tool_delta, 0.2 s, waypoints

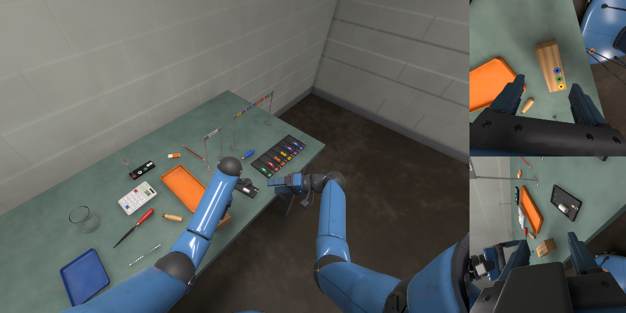R 158 744 484, -83 50 24, 53 85 7, 64. L -60 754 398, -20 98 -8, 14 -5 -99, 73. Base. Camera 874, 0 76 65, 100 0 0

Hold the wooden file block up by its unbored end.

R510497506512505502500 L511502500498498482500 B500500500
